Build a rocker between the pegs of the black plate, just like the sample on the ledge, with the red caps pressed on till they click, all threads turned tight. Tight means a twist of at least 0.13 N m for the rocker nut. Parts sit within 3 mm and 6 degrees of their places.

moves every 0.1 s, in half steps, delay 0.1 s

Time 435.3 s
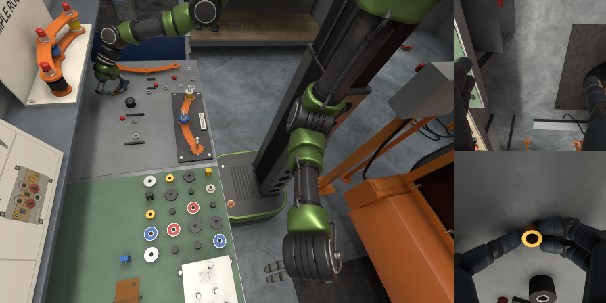C558 R402679422500600500567500574016t500483630i512516630m488516630e493590442 L563655256499600491599502512126t500575645i512426647m488426647e568606342

Rt500501500i500500499m500500499
Rt500503498i500499499m500499499
R503500503i500498498m500498498
R501488502t500504498i500497499m500497499
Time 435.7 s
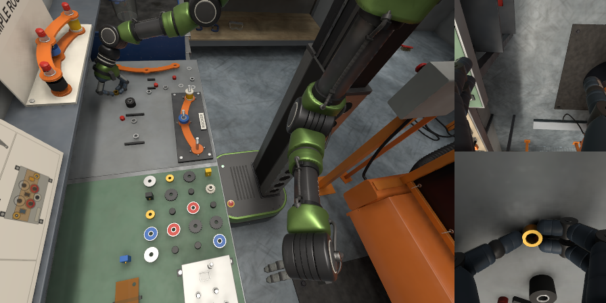C558 R402679422500600500567500574015t500484629i512516630m488516630e493590442 L563655256499600491599502512126t500575645i512426647m488426647e568606342

R501474502499500502500
R502456501497500510500
R509446498497500518500
R532446489496500520500
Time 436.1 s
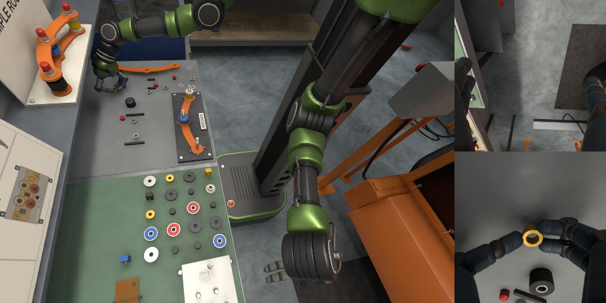C558 R402674422497600499567503574014t500485629i512516631m488516631e496592442 L563655256499600491599502512126t500575645i512426647m488426647e568606342

R559452476498498514500
R586464463498498506500
R604470451501496498500
R613474448502496494500
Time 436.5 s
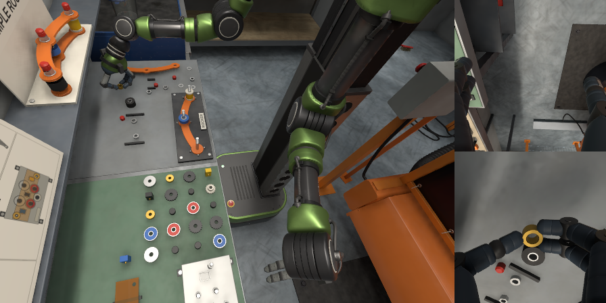C558 R412666417489599498566509575014t500485629i512515631m488516631e513600443 L563655256499600491599502512126t500575645i512426647m488426647e568606342

R616474446502496494500
R616476446500496494500
R616476446500496494500
R616476446500496492500
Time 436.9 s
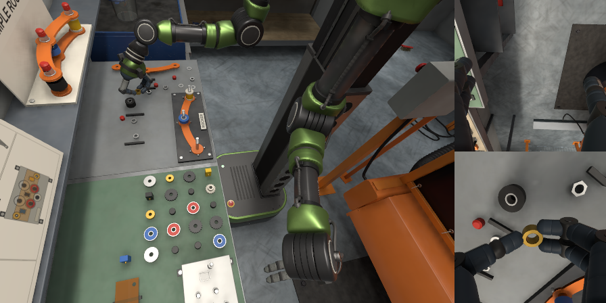C558 R433661407492600498564506577014t500485629i512515631m488516631e531605443 L563655256499600491599502512126t500575645i512426647m488426647e568606342

R616476446500496492500
R616478446502494492500
R616478446502494492500
R615482448
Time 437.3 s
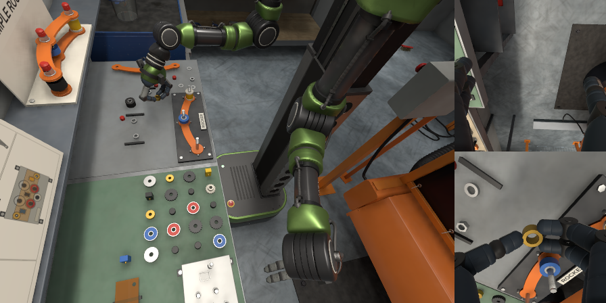C558 R454657397496600499562503578014t500485629i512515631m488516631e545606446 L563655256499600491599502512126t500575645i512426647m488426647e568606342

R613486450500498494500
R596496457
R575504466499498496500
R545506482
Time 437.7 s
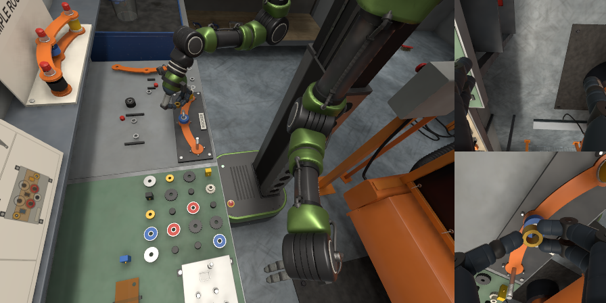C558 R473655388499600500561500579014t500485629i512515631m488516631e554605452 L563655256499600491599502512126t500575645i512426647m488426647e568606341

R521504494
Rt500502499i500496498
hold
hold
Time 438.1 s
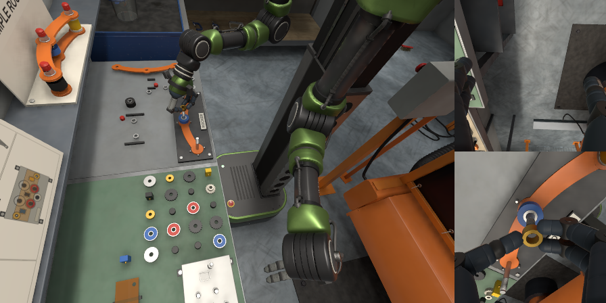C558 R477656387500600500560500580014t500484629i512515631m488516631e556605454 L563655256499600491599502512126t500575645i512426647m488426647e568606341

R501504498506500495500
R501506498509500492500
R501508498508500494500
R500510500
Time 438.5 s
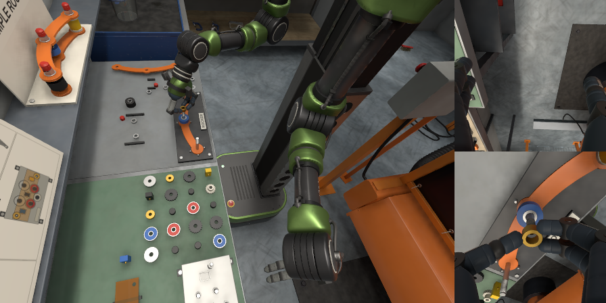C558 R477657386503600502560497580014t500484629i512515631m488515631e554605453 L563655256499600491599502512126t500575645i512426647m488426647e568606341

R499512502502500499500
R501512502
R501518502
R502526501
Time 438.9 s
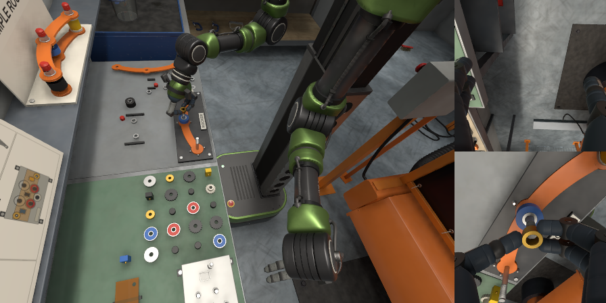C558 R477659386504600505560494580014t500484629i512515630m488515631e552605452 L563655256499600491599502512126t500575645i512426647m488426647e568606341

R502538501t500502500i500497499
R502546501t500501500i500498499m500498499
R502536501t500501500i500499500m500499500
R502518501t500499500i500501500m500501500
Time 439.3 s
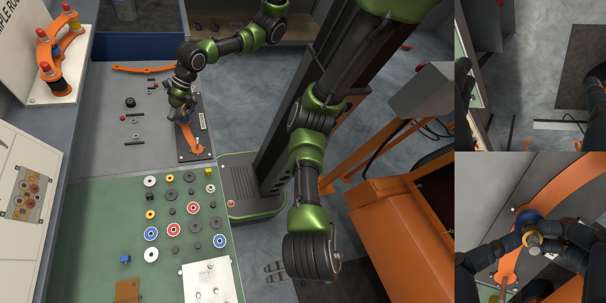C558 R477666386505600505560493580014t500484629i512515630m488515631e553605452 L563655256499600491599502512126t500575645i512426647m488426647e568606342

Rt500498500i500502500m500502500
Rt500496500i500503500m500504500
Rt500495500i500504500m500504500
Rt500493501i500505500m500504500
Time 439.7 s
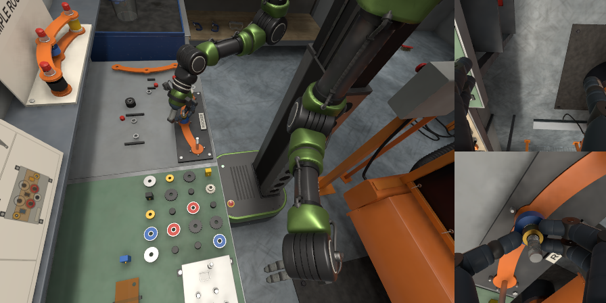C558 R477667386504600505560494580018t500483629i512517631m488518631e552605452 L563655256499600491599502512126t500575645i512426647m488426647e568606341

Rt500494501i500503500
Rt500495501
Rt500499500
Rt500501500
hold
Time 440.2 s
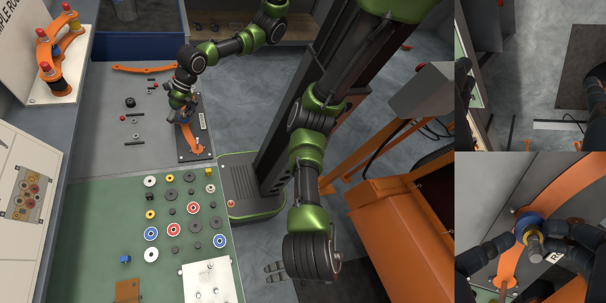C558 R477667386504600505560494580028t500477630i512521631m488521631e552605452 L563655256499600491599502512126t500575645i512426647m488426647e568606341

hold
R501470502
R498444508t500499500i500501500m500501500
R487440532499498502500
R472458561498496501500
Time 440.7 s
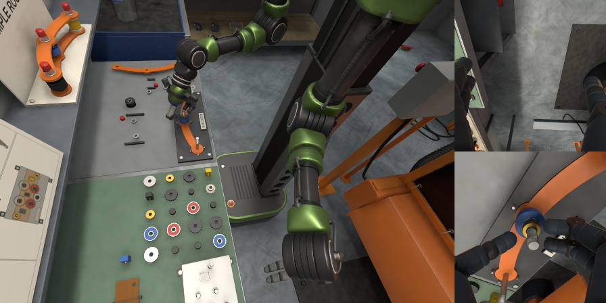C558 R477661387504600504560494580028t500477630i512522631m488522631e553605452 L563655256499600491599502512126t500575645i512426647m488426647e568606341

R460486586498496501500
R452508601498496501500
R448522606498496501500
R448526606497494503500
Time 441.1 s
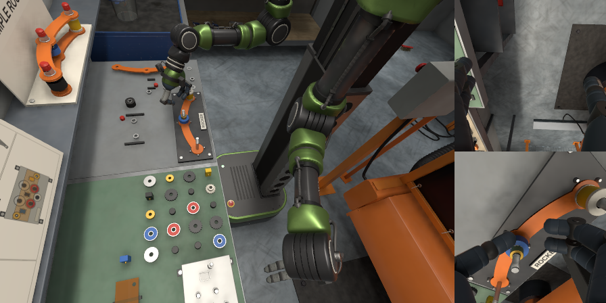C558 R469659402503600503558496581029t500476630i512522631m488522631e556605451 L563655256499600491599502512126t500575645i512426647m488426647e568606341

R448524606499494504500
R448524608499494504500
R448524606499494504500
R449524602
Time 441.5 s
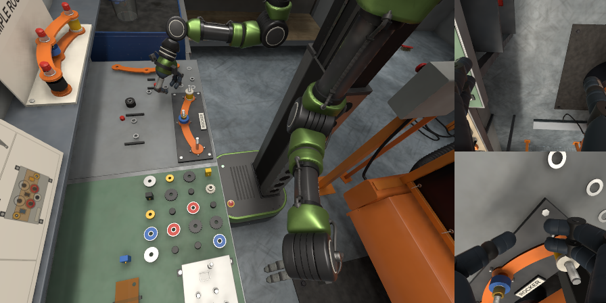C558 R460663419502600501556498583029t500476630i512522631m488522631e554605448 L563655256499600491599502512126t500575645i512426647m488426647e568606341

R458520588499496502500
R468514568499496502500
R482508541499498502500
hold
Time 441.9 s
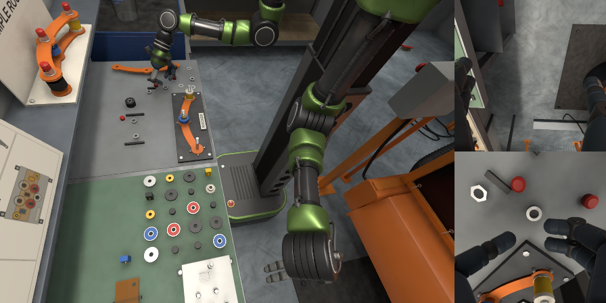C558 R452668436500600499553500585029t500476630i512522631m488522631e547606446 L563655256499600491599502512126t500575645i512426647m488426647e568606341

hold
hold
hold
R502526501
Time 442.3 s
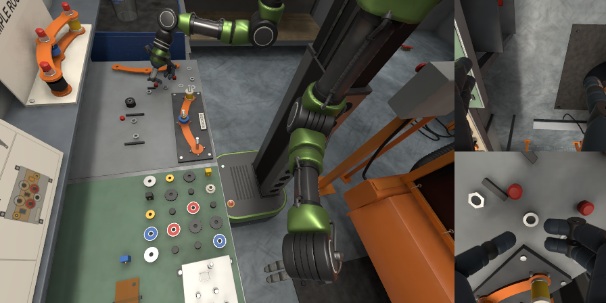C558 R451668437500600500553500585029t500476630i512522631m488522631e546606446 L563655256499600491599502512126t500575645i512426647m488426647e568606342

R502550501
R502560501
R502550501t500504500i500495500m500495500
R502532501t500505500
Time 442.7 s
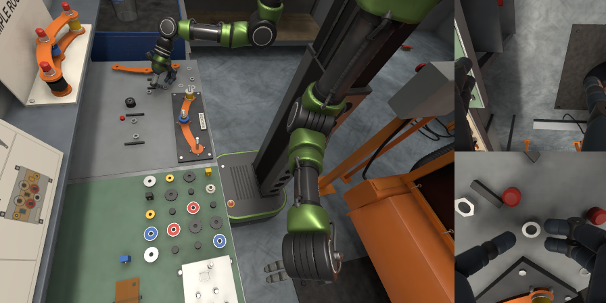C558 R451676437500600500553500585029t500476630i512522631m488522631e545606446 L563655256499600491599502512126t500575645i512426647m488426647e568606341

Rt500505500i500495500m500494500
R502504501t500505500i500495499m500494499
Rt500505500i500495499m500494499
Rt500505500i500495500m500494500
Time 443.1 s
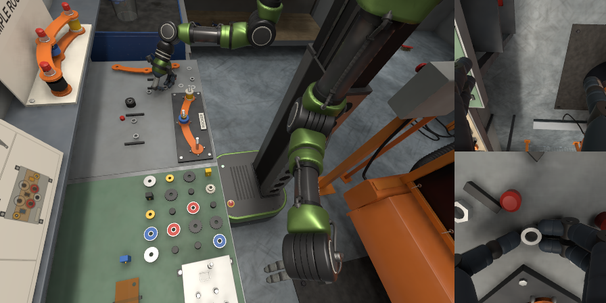C558 R451679437500600500553500585018t500481629i512517631m488516631e545606446 L563655256499600491599502512126t500575645i512426647m488426647e568606341

Rt500501500i500499500m500499500
Rt500503498m500498498
R505502504i500498498
R504490501t500504498m500497498
R505476497
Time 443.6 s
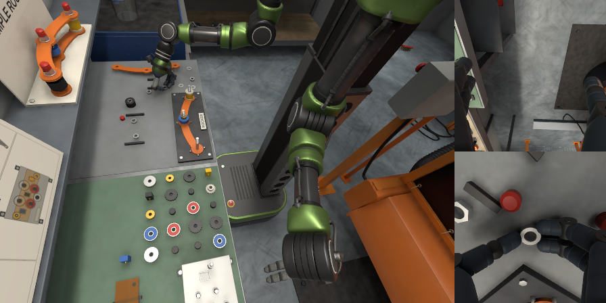C558 R451679437500600500553500585015t500482629i512515631m488514631e545606446 L563655256499600491599502512126t500575645i512426647m488426647e568606341

R507468490i500497499
R515466477500498500500t500503499
R525458457500494500500i500498499m500498499
R535448437500492500500
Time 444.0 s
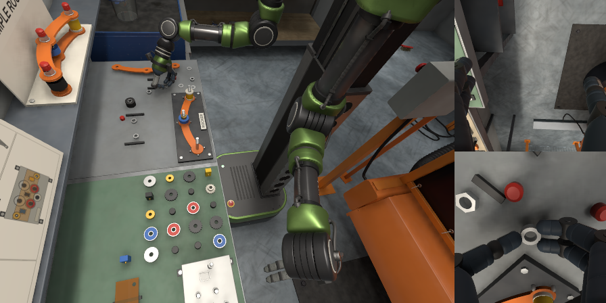C558 R452674435500600500553500585015t500482629i512515631m488514631e547606446 L563655256499600491599502512126t500575645i512426647m488426647e568606342

R542440421500492500500
R546436413500492500500
R549434410500490500500i500497499m500497499
R550436406500490500500
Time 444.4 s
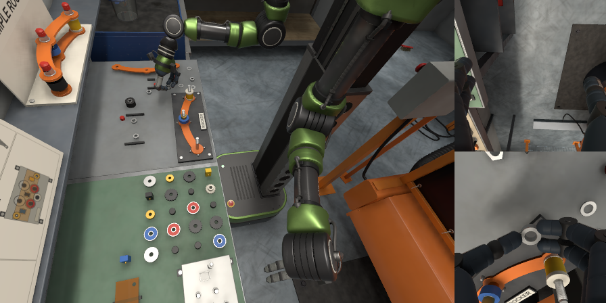C558 R458666424500600500549500587015t500483629i512515631m488514631e553606447 L563655256499600491599502512126t500575645i512426647m488426647e568606342

R553442403498490499500
R552450401498490499500i500497498
R555460397499490498500m500497498
R556472395499490498500
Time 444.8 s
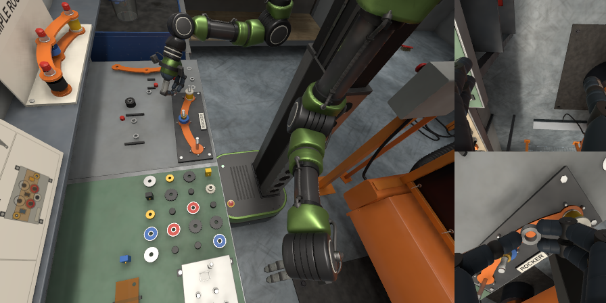C558 R468653404499600501543500590015t500483629i512515631m488514631e556605450 L563655256499600491599502512126t500575645i512426647m488426647e568606341

R556484394498490499500
R557496392498490499500
R557508392498490499500
R556518394498492499500
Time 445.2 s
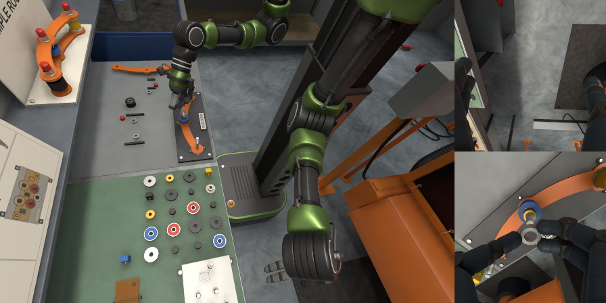C558 R478650385500600501537499593015t500483629i512515631m488514631e553605452 L563655256499600491599502512126t500575645i512426647m488426647e568606341

R556524395498492499500
R555524399498492499500
R546522413498492499500
R536518433498494499500
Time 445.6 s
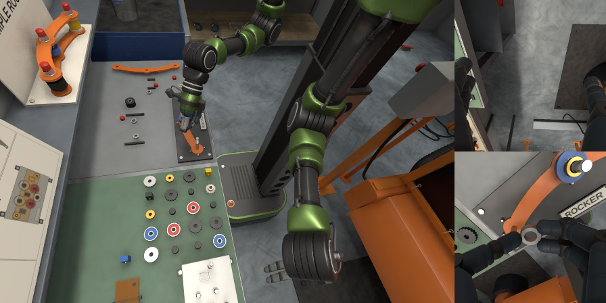C558 R488654365500600501532499595015t500483629i512515630m488514631e547606448 L563655256499600491599502512126t500575645i512426647m488426647e568606342

R522510461498496499500
hold
hold
hold
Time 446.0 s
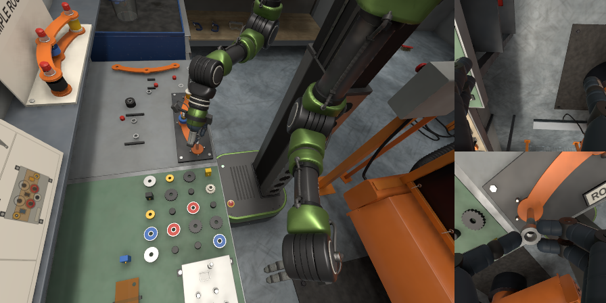C558 R492656356500600501529499596015t500483629i512515630m488514631e545606445 L563655256499600491599502512126t500575645i512426647m488426647e568606342

hold
hold
R501502502
R503506503
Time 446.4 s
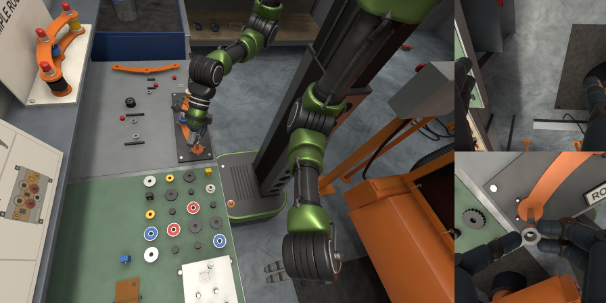C558 R492656356500600500529500596015t500483629i512515630m488514631e545606445 L563655256499600491599502512126t500575645i512426647m488426647e568606341

R503510505
R503510503
R501512502
R501514502
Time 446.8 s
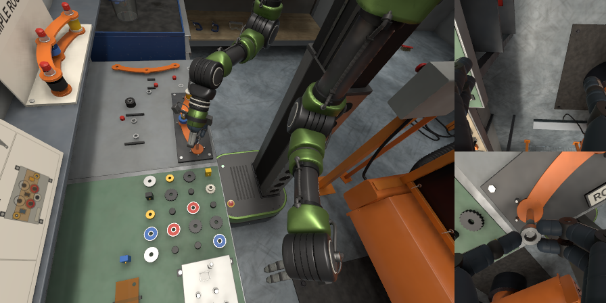C558 R493658356500600500529500596015t500483629i512515630m488514631e545606445 L563655256499600491599502512126t500575645i512426647m488426647e568606341

R501518502
R501524502
R501540502
R501556502
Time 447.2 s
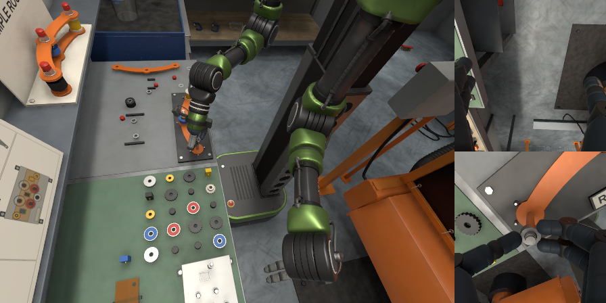C558 R493662356500600500529499596015t500483629i512515630m488514631e545606445 L563655256499600491599502512126t500575645i512426647m488426647e568606341

R501564502
R501560502t500502499m500498499
R501540502t500501500i500499500m500499500
Rt500499500i500501500m500501500
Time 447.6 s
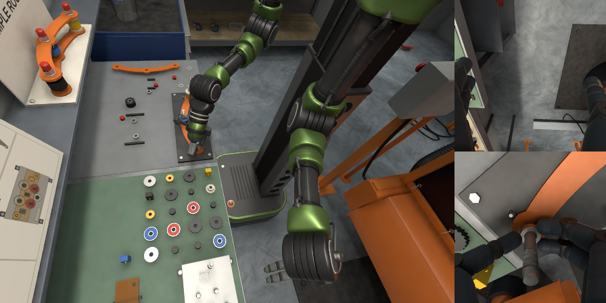C558 R493673356501600501529499596015t500482629i512515630m488514631e545606444 L563655256499600491599502512126t500575645i512426647m488426647e568606341

R501504502t500498500i500502500m500503500
Rt500496500i500504500m500504500
Rt500495500i500505500m500505500
Rt500494501i500505500m500506500
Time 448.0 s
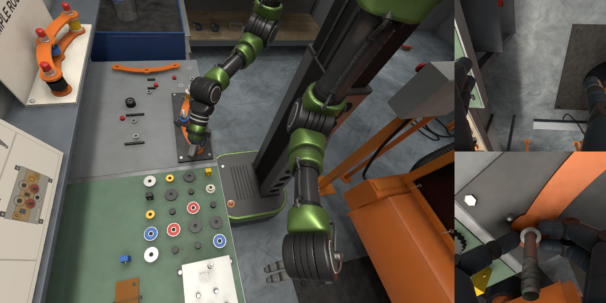C558 R493674356500600500529500596019t500481629i512517631m488517631e544606444 L563655256499600491599502512126t500575645i512426647m488426647e568606341

R502500501t500494501
Rt500495501i500502500
Rt500495501
Rt500501500
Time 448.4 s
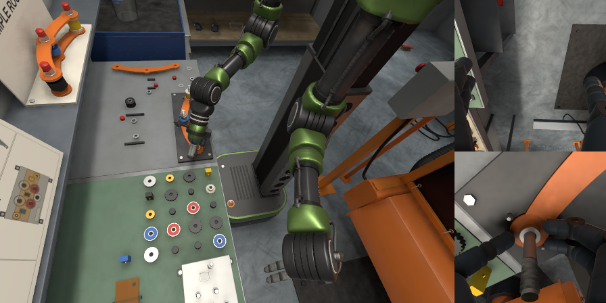C558 R493674356500600500529500596031t500474629i512522631m488522631e544606444 L563655256499600491599502512126t500575645i512426647m488426647e568606341

Rt500503500
hold
hold
R501468502
R499434502t500496500i500505500m500504500
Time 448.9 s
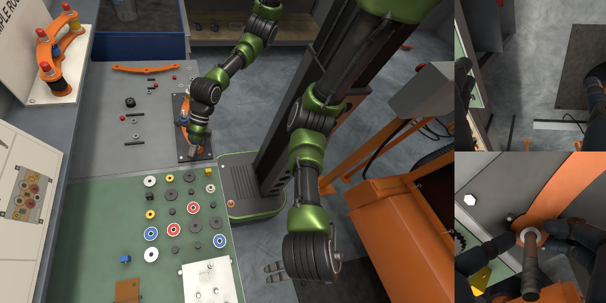C558 R493674356500600500529500596029t500476629i512522631m488522631e544606444 L563655256499600491599502512126t500575645i512426647m488426647e568606341

R493404508t500492500i500509500m500508500
R480400517
R453430538501500498500
R425468557
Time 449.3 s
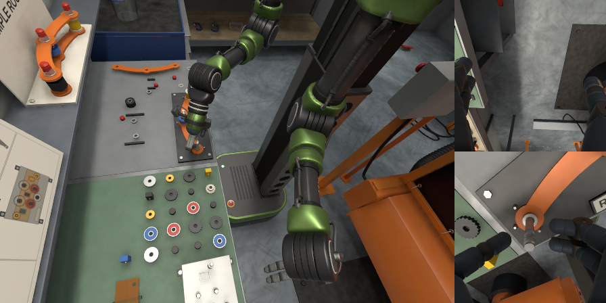C558 R491660357500600500529500596042t500470629i512529631m488529631e545606445 L563655256499600491599502512126t500575645i512426647m488426647e568606341

R404496572
R396504576
R396508576
R398510577
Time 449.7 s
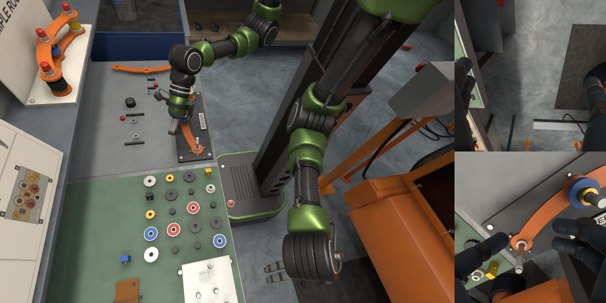C558 R475657368501600500529500596045t500468629i512531631m488530631e543606444 L563655256499600491599502512126t500575645i512426647m488426647e568606341

R398512577
R398514577
R398516577
R401518575
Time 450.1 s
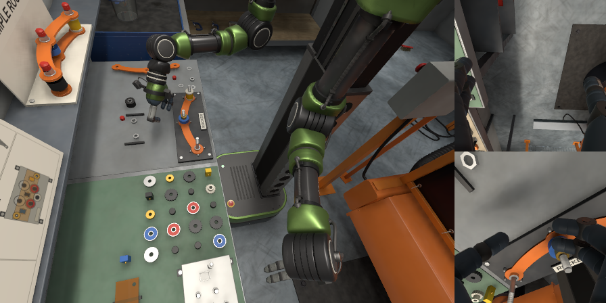C558 R459659380501600500529500596045t500468629i512531631m488530631e536605441 L563655256499600491599502512126t500575645i512426647m488426647e568606341

R401522575
R401524575
R401526575499500502500
R404524572
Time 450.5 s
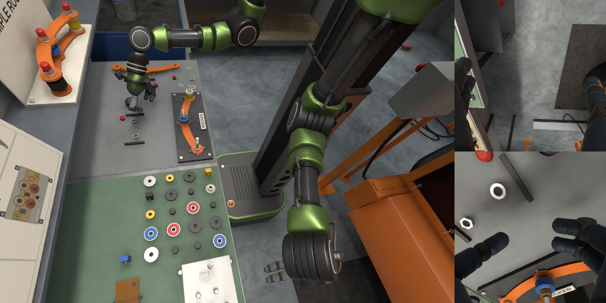C558 R438663395501600500529500596045t500468629i512531631m488530631e524603439 L563655256499600491599502512126t500575645i512426647m488426647e568606342

R419520562
R438514548
R464508529
hold
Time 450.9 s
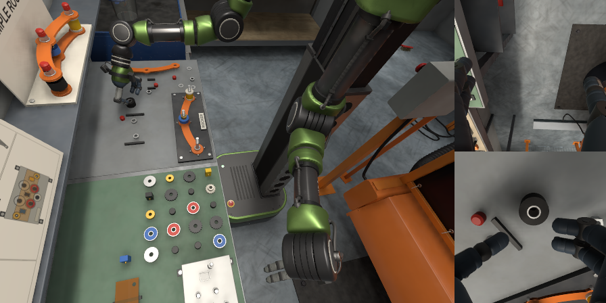C558 R422667407501600500529500596045t500468629i512531631m488530631e511599440 L563655256499600491599502512126t500575645i512426647m488426647e568606342

hold
hold
hold
R502516501
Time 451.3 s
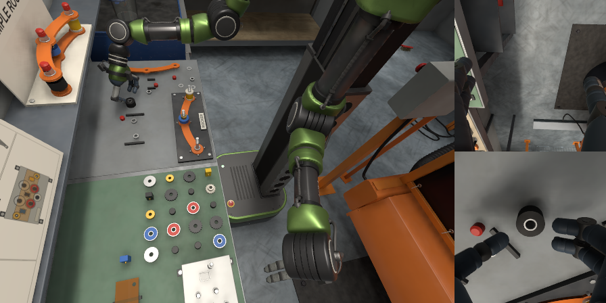C558 R420668408501600500529500596045t500468629i512531631m488530631e509598440 L563655256499600491599502512126t500575645i512426647m488426647e568606342

R501532502
R501540502
R502536501
R502532501
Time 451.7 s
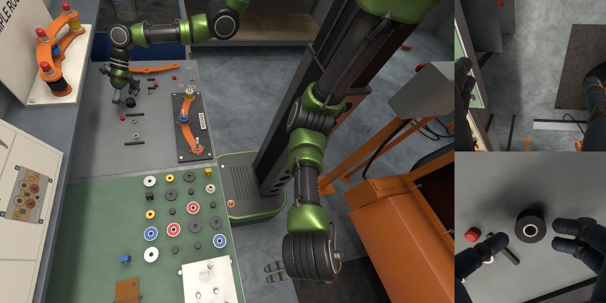C558 R420672408501600500529500596045t500468629i512531631m488530631e508598440 L563655256499600491599502512126t500575645i512426647m488426647e568606342

R502528501t500504500i500496500m500496500
R501518502t500505500i500495500m500495500
R502510501t500505500i500495500m500495500
Rt500505500i500495500m500495500
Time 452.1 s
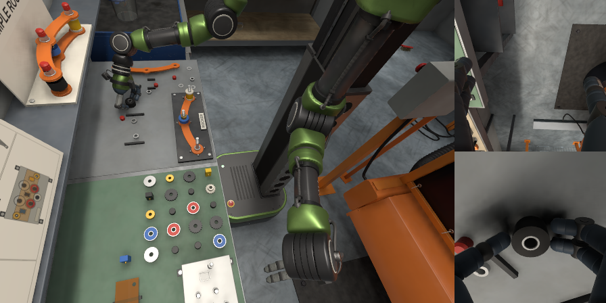C558 R420678408501600500529500596042t500470629i512529631m488529631e507597439 L563655256499600491599502512126t500575645i512426647m488426647e568606342

R502500501t500505500i500495500m500495500
Rt500499500i500495500m500495500
Rt500501499i500499499m500499499
Rt500504498i500498499m500498499
R502498501t500507497i500498498m500497498
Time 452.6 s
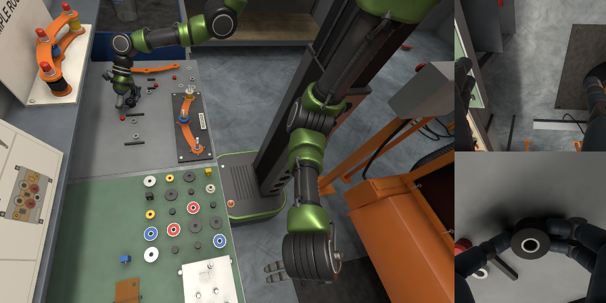C558 R420678408501600500529500596032t500474630i512523631m488523631e507597439 L563655256499600491599502512126t500575645i512426647m488426647e568606342

R502486501t500507497i500497498
R502476501499502502500i500496499
R504468501m500496498
R509468498m500495498
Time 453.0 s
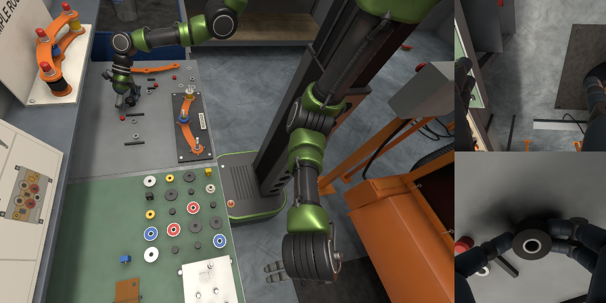C558 R420677408501600500529500596031t500476629i512524630m488523631e508598440 L563655256499600491599502512126t500575645i512426647m488426647e568606342

R517470491
R528470481
R552470463
R576470447
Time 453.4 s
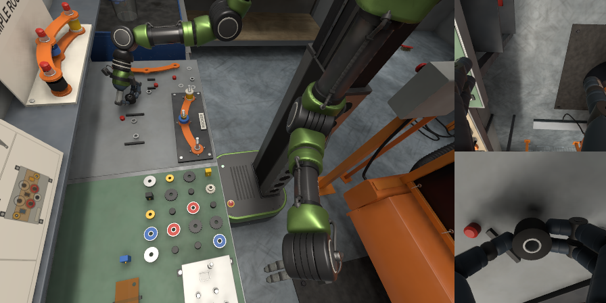C558 R422672407500600500530500595031t500476628i512524631m488523631e512599440 L563655256499600491599502512126t500575645i512426647m488426647e568606342

R592468435
R599466431
R602464428
R602464428500500500500
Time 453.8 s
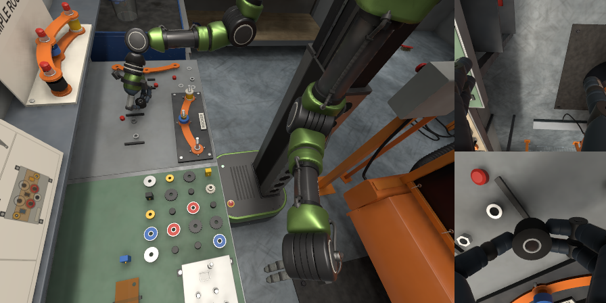C558 R438666396499600500530500595031t500476628i512524631m488523631e525603439 L563655256499600491599502512126t500575645i512426647m488426647e568606342

R602466428
R602466430
R602466428
R602468428
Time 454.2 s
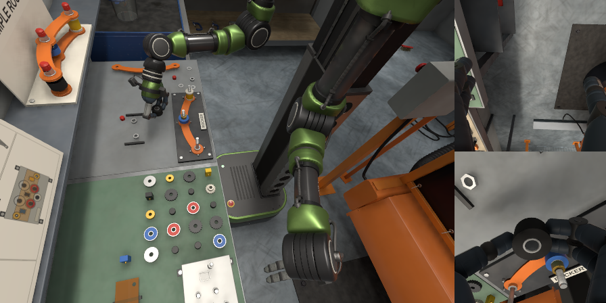C558 R454660384499600500530500595031t500476628i512524631m488523631e537605441 L563655256499600491599502512126t500575645i512426647m488426647e568606342

R604470428
R604474428
R604480428
R600490429t500505499i500495498
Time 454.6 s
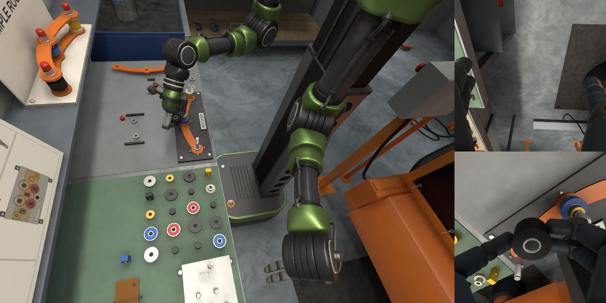C558 R475654369499600501530500595031t500476628i512524631m488523631e543606444 L563655256499600491599502512126t500575645i512426647m488426647e568606342

R586506442
R565518456
R538518476
hold
